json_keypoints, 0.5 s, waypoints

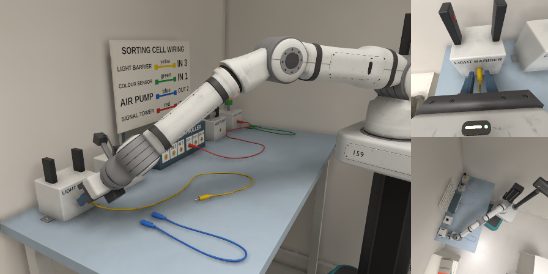R 786 -426 49, 24 -74 -63, -95 -30 0, 24. Base. Camera 1032 271 406, -65 -71 -29, -74 67 -1
{"arm": {"points": [757.7, -337.3, 124.6, 806.9, -419.6, 49.2, 765.1, -432.8, 49.1]}, "base": [0.0, 0.0, 0.000]}

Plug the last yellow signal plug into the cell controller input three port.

{"arm": {"points": [741.2, -323.1, 148.2, 795.3, -403.6, 72.6, 744.0, -420.0, 72.5]}, "base": [0.1, 0.0, 0.001]}
